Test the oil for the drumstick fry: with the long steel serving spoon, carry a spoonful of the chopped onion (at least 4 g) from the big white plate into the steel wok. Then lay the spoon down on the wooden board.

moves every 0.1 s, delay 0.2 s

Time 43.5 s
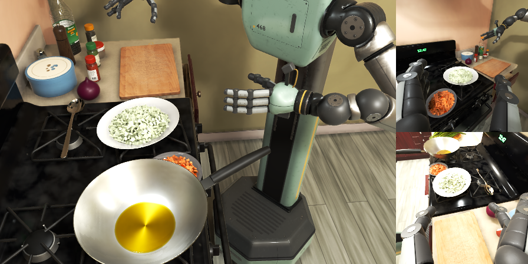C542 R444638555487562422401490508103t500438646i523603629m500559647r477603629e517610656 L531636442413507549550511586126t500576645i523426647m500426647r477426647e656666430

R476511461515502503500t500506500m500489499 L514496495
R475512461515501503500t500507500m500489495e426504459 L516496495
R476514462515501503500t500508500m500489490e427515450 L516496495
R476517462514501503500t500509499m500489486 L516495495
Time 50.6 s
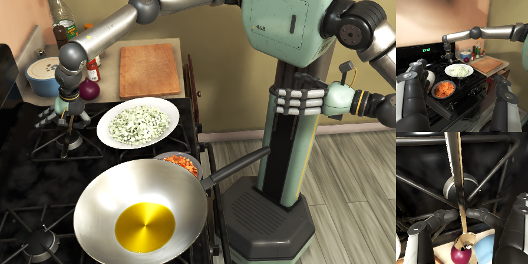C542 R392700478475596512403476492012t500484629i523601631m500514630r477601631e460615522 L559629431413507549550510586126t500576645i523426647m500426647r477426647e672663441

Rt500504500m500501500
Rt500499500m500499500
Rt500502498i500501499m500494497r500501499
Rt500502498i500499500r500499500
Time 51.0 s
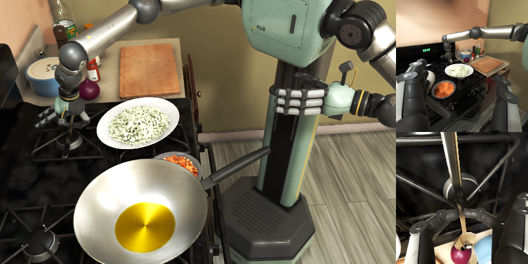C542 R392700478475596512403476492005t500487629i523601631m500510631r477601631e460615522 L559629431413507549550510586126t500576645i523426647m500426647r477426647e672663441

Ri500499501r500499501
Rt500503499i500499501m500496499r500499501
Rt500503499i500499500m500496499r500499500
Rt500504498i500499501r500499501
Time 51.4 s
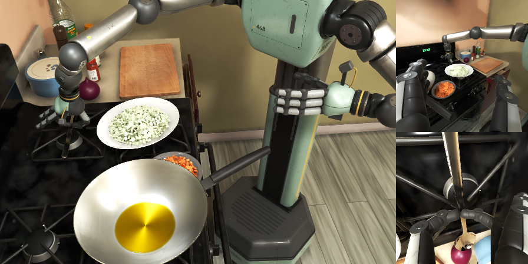C542 R392700478475596512403476492000t500488628i523598633m500505628r477598633e460615522 L559629431413507549550510586126t500576645i523426647m500426647r477426647e672663441

Rt500505498m500495498
Rt500505497i500495503m500494497r500495503
R502498502t500506497i500497502m500493497r500497502
R503496502t500506497i500498502r500498502
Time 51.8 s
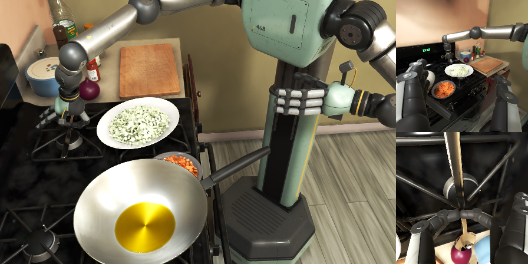C542 R392700478475596512403476492000t500489628i523597634m500503628r477597634e460615522 L559629431413507549550510586126t500576645i523426647m500426647r477426647e672663441

R503493502i500495503m500492496r500495503
R503491502t500507496m500491495
R504490501t500508496i500496503m500490494r500496503
R504488501t500508495i500495503m500489493r500495503
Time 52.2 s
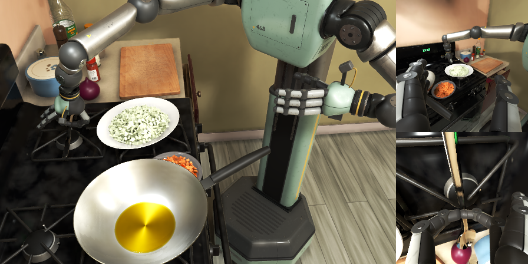C542 R393698478475596512403476492000t500490628i523594637m500503629r477594637e459613523 L559629431413507549550510586126t500576645i523426647m500426647r477426647e672663441

R504486501500501500500t500508495i500495503m500488493r500495503
R504486501t500509495i500497502m500487492r500497502
R505486500t500509494i500497502r500497502
R504490501t500509495i500496502r500496502
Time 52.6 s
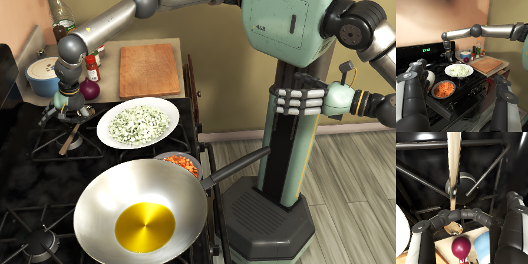C542 R394694477475596512403476493000t500491628i523587641m500503629r477587641e459610524 L559629431413507549550510586126t500576645i523426647m500426647r477426647e672663441

Rt500504497i500493504m500494496r500493504
Rt500500499m500500501
Rt500499499i500498501m500501500r500498501
R501501503499502499500t500497500i500505497m500504501r500505497
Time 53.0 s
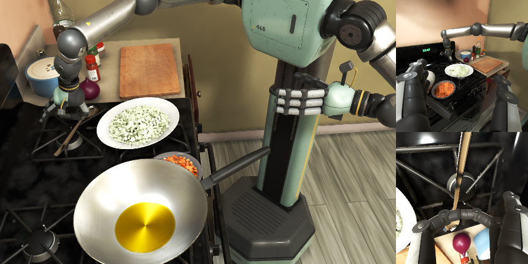C542 R395690477475596512403476493000t500491628i523582643m500503629r477582643e459608524 L559629431413507549550510586126t500576645i523426647m500426647r477426647e672663441

R502504504497504498500t500493501i500511494m500510501r500510494
R503506504496506496500t500490500i500519488m500514501r500519488
R502508506496508495500m500512501r500515490
R502508505495508495500t500494500r500510492
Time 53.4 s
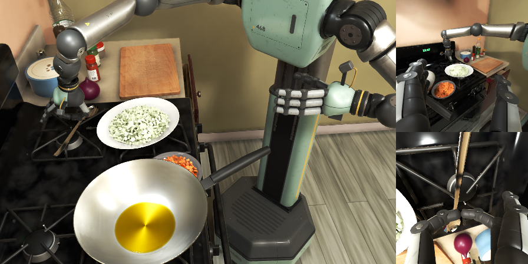C542 R395691477477597511403477496002t500488628i523584643m500507630r477584643e458609524 L559629431413507549550510586126t500576645i523426647m500426647r477426647e672663441

R503508505495508495500m500503500r500505496
R503509506495508494500i500504497r500504496
R504508506495508494500r500506494
R503506505496507496500t500500501i500504496r500504496
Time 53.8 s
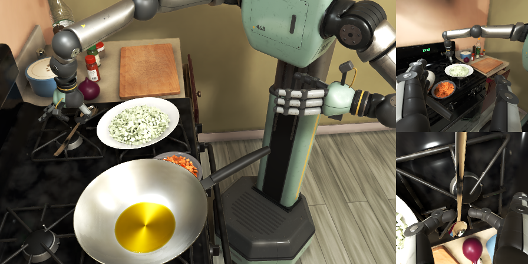C542 R396694478485599507402485509021t500480628i523597634m500519631r477597634e459613523 L559629431413507549550510586126t500576645i523426647m500426647r477426647e672663441

R503504504497505497500t500501500i500504497m500499500
R503503504498503498500
Rt500501500
hold
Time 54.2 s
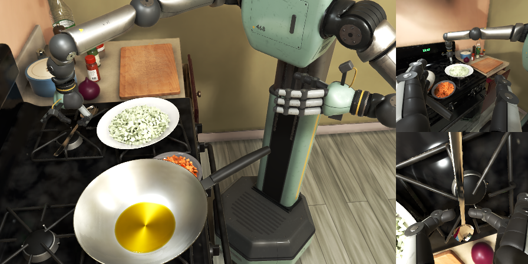C542 R396698479493600502402493520022t500479629i523601631m500519631r477598633e461617521 L559629431413507549550510586126t500576645i523426647m500426647r477426647e672663441

hold
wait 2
R503499503
hold
hold
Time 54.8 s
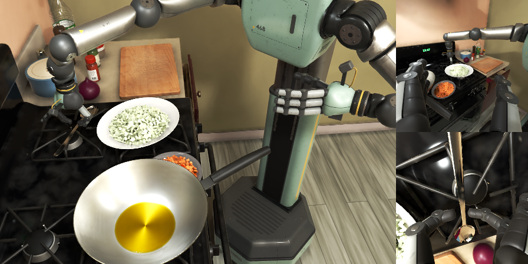C542 R396698479494600502402494521020t500480629i523602629m500518631r477598633e461617521 L559629431413507549550510586126t500576645i523426647m500426647r477426647e672663441

hold
R502503503
R502506503
R502507503500501501500
R502506503499501501500
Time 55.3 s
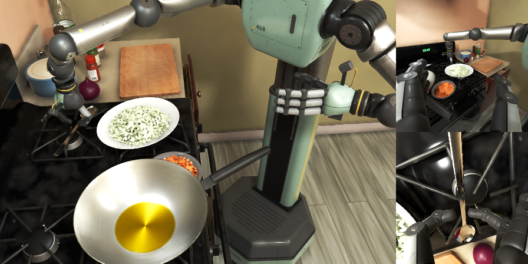C542 R396699479494600502402494521020t500480629i523602629m500518631r477598633e460617521 L559629431413507549550510586126t500576645i523426647m500426647r477426647e672663441

R502505503
R501505503
R502503502
hold
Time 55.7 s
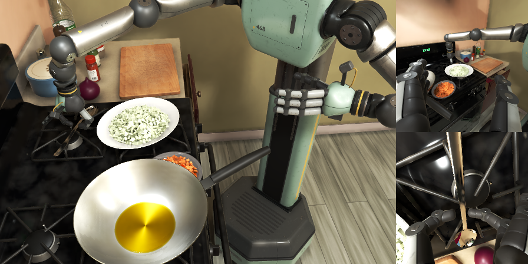C542 R396702479493600501403493522020t500480629i523602629m500518631r477598633e459618523 L559629431413507549550510586126t500576645i523426647m500426647r477426647e672663441

hold
hold
Rt500501500m500498500
R502500503t500504500m500495500
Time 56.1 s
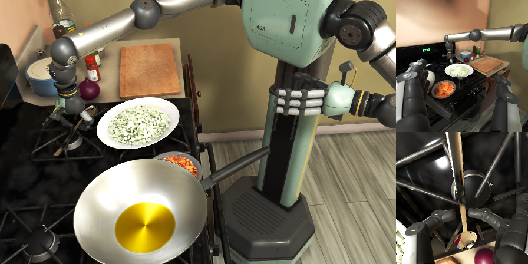C542 R396703479493600501403493522020t500480629i523602629m500518631r477598633e460619522 L559629431413507549550510586126t500576645i523426647m500426647r477426647e672663441

Rm500495500
R503500503t500504500m500495500
Rt500504500m500495500
Rm500495500
Rt500504500m500501500
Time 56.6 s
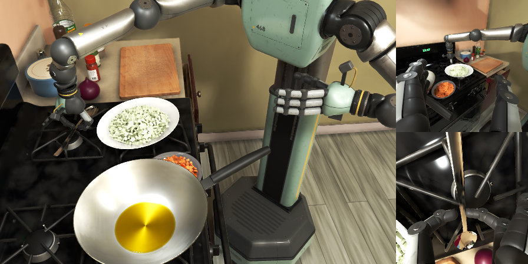C542 R396703479493600501403493522012t500484629i523602629m500513631r477598633e460619522 L559629431413507549550510586126t500576645i523426647m500426647r477426647e672663441

Rt500504500m500502500
Rt500504500
Rt500505500m500501500
hold
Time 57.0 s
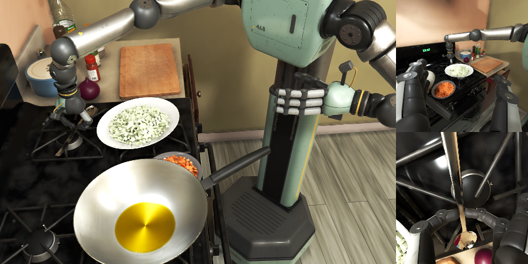C542 R396703479493600501403493522007t500487629i523602629m500512631r477598633e459619522 L559629431413507549550510586126t500576645i523426647m500426647r477426647e672663441

Rt500505500
Rt500500499m500498499
Rt500501498i500497502m500494497r500503498
Ri500494505r500501499
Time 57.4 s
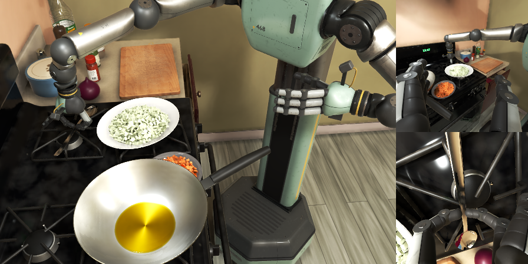C542 R396703479493600501403493522004t500492630i523602629m500513631r477598633e459619522 L559629431413507549550510586126t500576645i523426647m500426647r477426647e672663441

Rt500503498i500494505m500494498r500499501
Rt500503498i500494505m500496498r500496503
Rt500503498i500494505m500496498r500494505
Rt500501501i500506495m500500502r500505496
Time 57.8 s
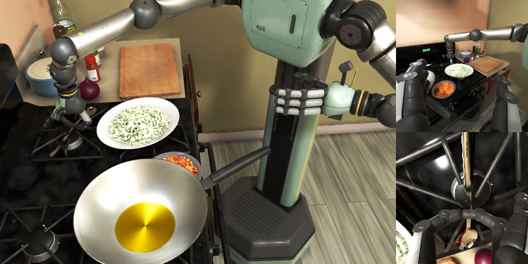C542 R396703479493600501403493522000t500492628i523597634m500507628r477599633e459619522 L559629431413507549550510586126t500576645i523426647m500426647r477426647e672663441

Rt500502501m500498502
Rm500497502
Rt500500499m500499500
Rt500502498i500498502m500497498r500500499
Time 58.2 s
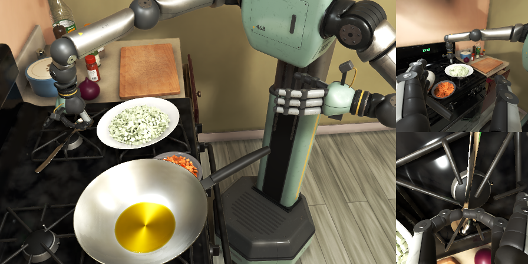C542 R396703479493600501403493522000t500493629i523600631m500508630r477600632e459619522 L559629431413507549550510586126t500576645i523426647m500426647r477426647e672663441

Ri500494505m500497498r500498502
Rt500503499r500497503
Ri500496503
R502494503i500496503r500499501
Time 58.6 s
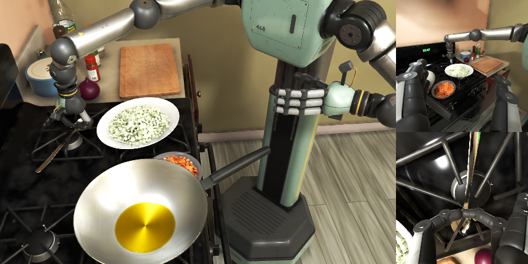C542 R396703479493600501403493522000t500493629i523599633m500507630r477598633e459619522 L559629431413507549550510586126t500576645i523426647m500426647r477426647e672663441

R502486503i500496503r500499501
R501480505500499501500i500496503
R499477508500497504500
R495480514500494508500t500502499e478479546
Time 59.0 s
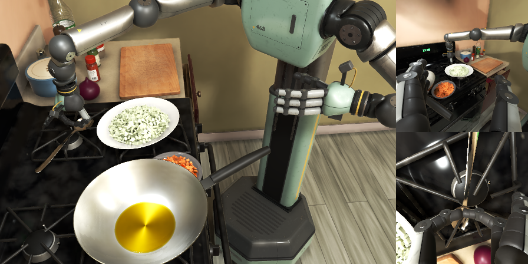C542 R396699479493600501403493522000t500493629i523594636m500507630r477597634e459618523 L559629431413507549550510586126t500576645i523426647m500426647r477426647e672663441

R491485520501491511500e479483550 Le500498498
R490491522501489513500t500501499e485489547
R490493522501488514500
R489490519501488515500
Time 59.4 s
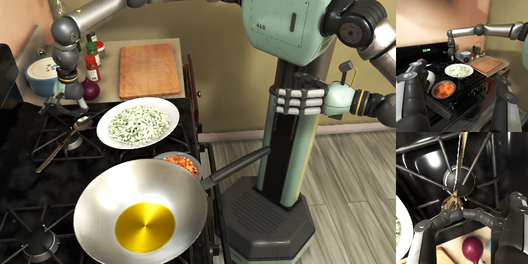C542 R392692486479598501403479512000t500493629i523592638m500507630r477596635e450609541 L559630431413507549550510586126t500576645i523426647m500426647r477426647e672662441

R489493519501489514500m500498499
R490494518501490512500
R493495514500493508500
R496496509500496505500
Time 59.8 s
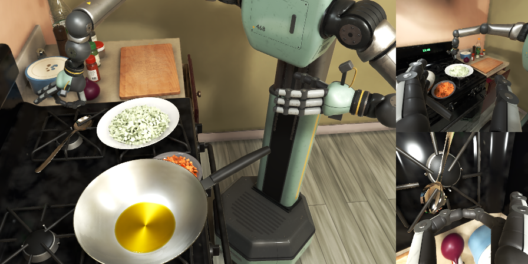C542 R386688493459591497409459495000t500493629i523592638m500507630r477596635e446607560 L559629431413507549550510586126t500576645i523426647m500426647r477426647e672663441

hold
hold
hold
hold
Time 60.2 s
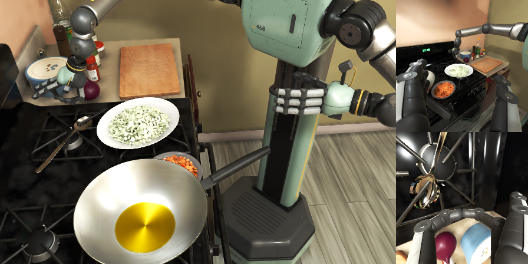C542 R384687496454588494412453490000t500493629i523592638m500507630r477596635e445606567 L559629431413507549550510586126t500576645i523426647m500426647r477426647e672663440

R501499501
R500499500
hold
hold
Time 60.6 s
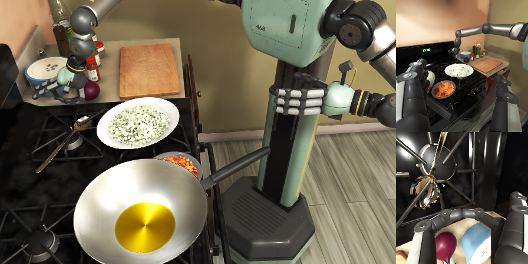C542 R385687496454588495412453490000t500493629i523592638m500507630r477596635e445606567 L559629431413507549550510586126t500576645i523426647m500426647r477426647e672663440

hold
Rt500498502i500498501m500501501r500498501
Rt500486511i500494503m500515512r500495504
Rt500459520i500489506m500535520r500487508
Rt500443516i500486507m500559515r500486508
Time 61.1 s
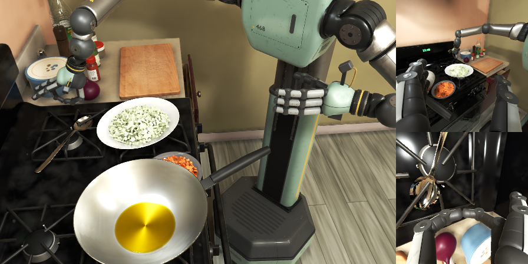C542 R384687496454588495412453490000t500492630i523591638m500508631r477595636e445606566 L559629431413507549550510586126t500576645i523426647m500426647r477426647e672663441

Rt500445507i500487506m500554505r500483508
Rm500536497r500488505
Ri500496502r500493503
Rt500491497m500504498
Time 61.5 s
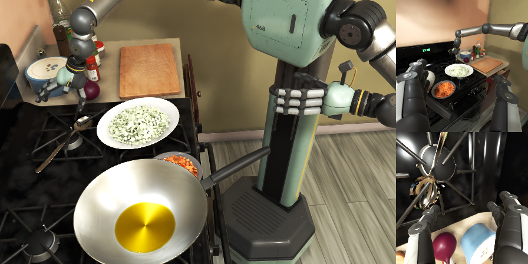C542 R384687496454588495412453490110t500438649i523576645m500566650r477579645e445606566 L559629431413507549550510586126t500576645i523426647m500426647r477426647e672663441

Rt500494497m500501499
R500502501t500496498
R500508501t500498499
R500512500
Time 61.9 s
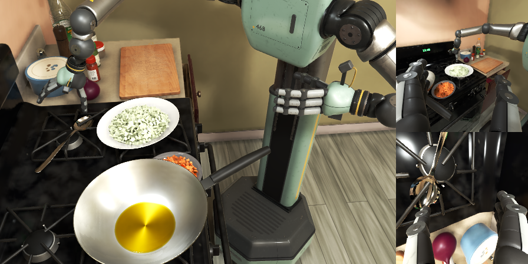C542 R384687496454588495412453490126t500426646i523574647m500573647r477574647e445606566 L559629431413507549550510586126t500576645i523426647m500426647r477426647e672663441

R499513500
R499513501
R501512503
R502508506
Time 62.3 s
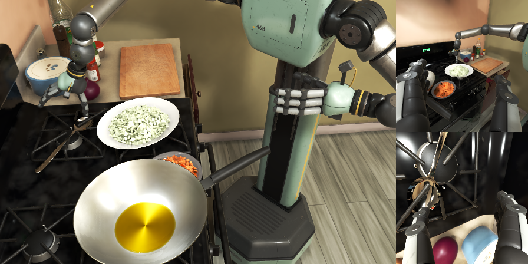C542 R384693495454589495412453490126t500424645i523574647m500574647r477574647e445609565 L559629431413507549550510586126t500576645i523426647m500426647r477426647e672663441

R503503509
R504500511
R504499512
R504499513
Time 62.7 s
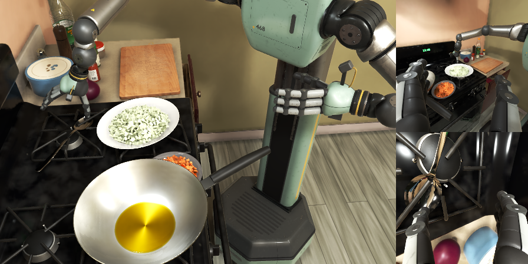C542 R384696498454588495412453490126t500424645i523574647m500574647r477574647e445611567 L559629431413507549550510586126t500576645i523426647m500426647r477426647e672663441

R504499512
R504499513
R504499513
R503499514
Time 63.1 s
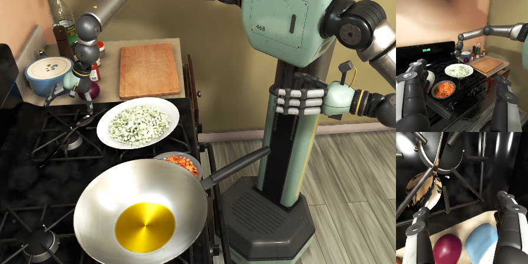C542 R386696503454588495412453490126t500424645i523574647m500574647r477574647e445611572 L559629431413507549550510586126t500576645i523426647m500426647r477426647e672663441

R503498513
R503498510
hold
hold
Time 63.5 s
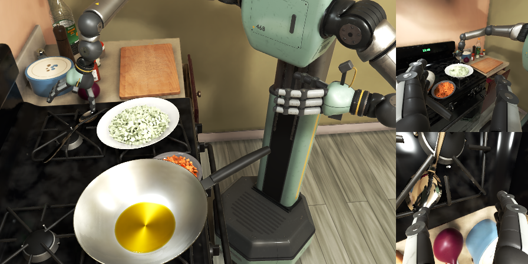C542 R387695508454588494412453490126t500425645i523574647m500574647r477574647e445611578 L559629431413507549550510586126t500576645i523426647m500426647r477426647e672663441

hold
R501499505
R501499510
R502498513
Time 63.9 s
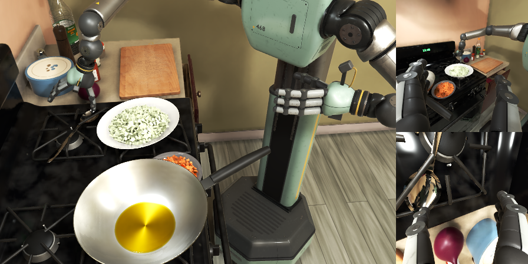C542 R387695509454589495412454490126t500425645i523574647m500574647r477574647e445611579 L559629431413507549550510586126t500576645i523426647m500426647r477426647e672663440

R503498513t500499499
R504499513
R504499512
R505499511
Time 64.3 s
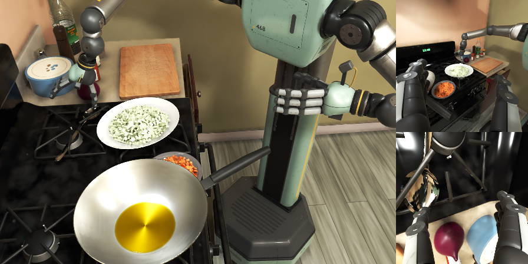C542 R388695513454589494412453491126t500425645i523574647m500574647r477574647e446611583 L559629431413507549550510586126t500576645i523426647m500426647r477426647e672663441

R506498510
R508499511
R509499510
R510500510t500499500
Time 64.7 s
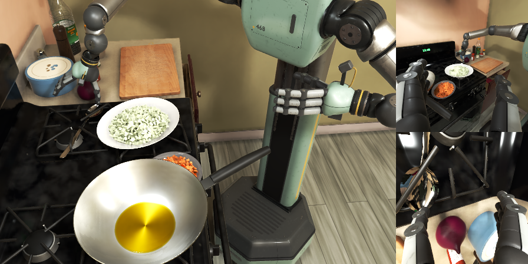C542 R390694518454588495412453490126t500425645i523574647m500574647r477574647e447611588 L559629431413507549550510586126t500576645i523426647m500426647r477426647e672663440

R511501509
R511501509
R511500508t500501500e502499507
R512500507e502498506
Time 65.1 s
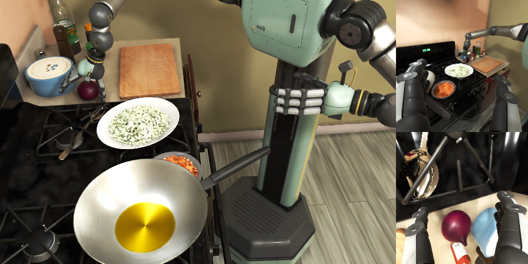C542 R394695521454588495412453490126t500423644i523574647m500574647r477574647e448612593 L559629431413507549550510586126t500576645i523426647m500426647r477426647e672663440

R513500506e502500506
R513500506e502501506
R512500506e502499505
R512500506
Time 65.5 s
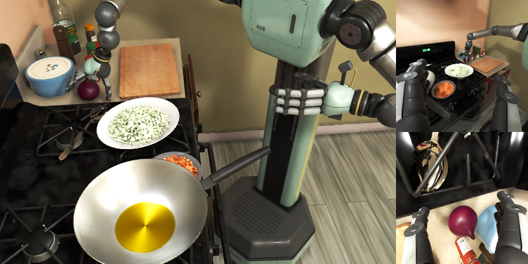C542 R399695524453588495412453490126t500425645i523574647m500574647r477574647e449612597 L559629431413507549550510586126t500576645i523426647m500426647r477426647e672663440

R511500506
R507500504
hold
hold
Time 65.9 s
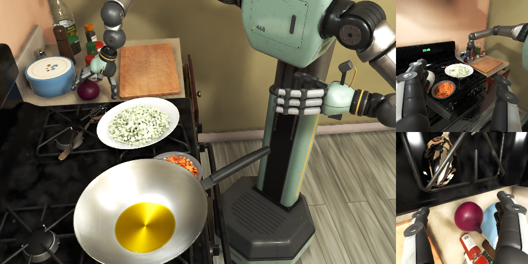C542 R403695527453588494412453490126t500425645i523574647m500574647r477574647e450612600 L559629431413507549550510586126t500576645i523426647m500426647r477426647e672663440

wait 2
R501491501t500503500i500498500m500498500r500498500
R501483500t500506500i500495500m500495500r500495500
R499481496500500499500t500509500i500492500m500492500r500492500
R497485493500500498500t500511500i500490500m500490500r500490500
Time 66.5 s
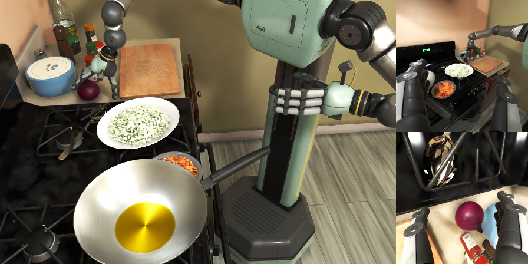C542 R403694527454588495412453490126t500425645i523574647m500573647r477574647e450611600 L559629431413507549550510586126t500576645i523426647m500426647r477426647e672663440

R495491490500500498500t500510500i500489500m500489500r500489500
R494497489500500497500t500509500i500489500m500489500r500489500
R494501489500499497500t500506500i500490500m500489500r500490500
R494503489500499497500t500505500i500490500m500489500r500489500
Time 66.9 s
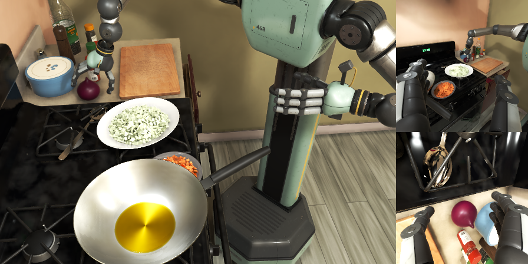C542 R402688524455589495411455490108t500436645i523562647m500562647r477562647e450609598 L559629431413507549550510586126t500576645i523426647m500426647r477426647e672663440

R495503490500500497500t500506500i500490500m500489500r500489500
R495503490500500497500t500507500i500490500m500489500r500489500
R495503490500500498500t500508500i500489500m500489500r500489500
R495503489500500498500t500509500i500489500m500488500r500489500
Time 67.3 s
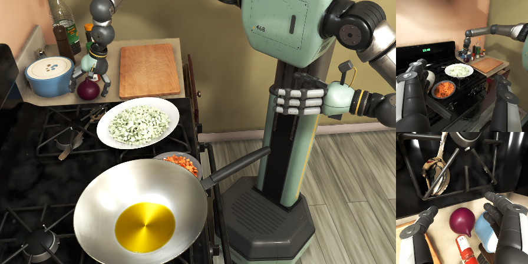C542 R399690519460592495409460489089t500443645i523550647m500549647r477550647e448609592 L559629431413507549550510586126t500576645i523426647m500426647r477426647e672663440

R495503489500500497500t500509500i500489500m500488500r500489500
R495503489500500497500t500510500i500489500m500488500r500488500
R495503490500500497500t500510500i500488500m500488500r500488500
R494504490500500497500t500510500i500488500m500488500r500488500
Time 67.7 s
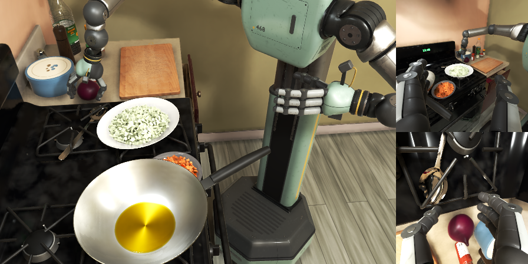C542 R397691514464593495407464489067t500451645i523538647m500536647r477537647e446609585 L559629431413507549550510586126t500576645i523426647m500426647r477426647e672663440

R494503490500499498500t500510500i500494500m500494500r500494500
R496502491500500498500t500511500i500494500m500495500r500494500
R498501495t500512500i500496500
Rt500512500
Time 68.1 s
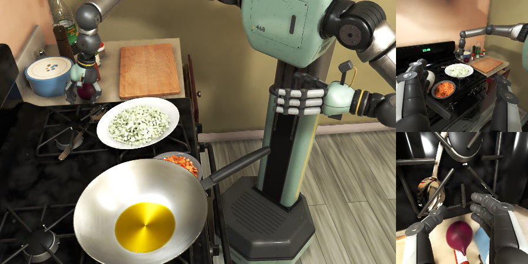C542 R394693509468595495406468489044t500462645i523525647m500523647r477524647e445609578 L559629431413507549550510586126t500576645i523426647m500426647r477426647e672663440

Rt500503499i500496499m500498499r500497499
Rt500505498i500496499m500497499r500497499
Rt500503500i500500499m500501500r500500499
Rt500503500i500499500m500499500r500500499
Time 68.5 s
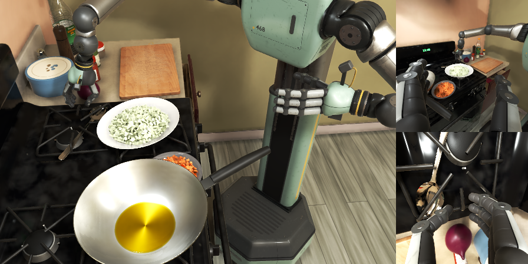C542 R393694507469595495406469489030t500473645i523521647m500521647r477521647e445610576 L559629431413507549550510586126t500576645i523426647m500426647r477426647e672663440

Rt500506499i500498500m500498500r500498500
Rt500509497i500496499m500496499r500496499
Rt500501500i500501500m500501500r500501501
hold
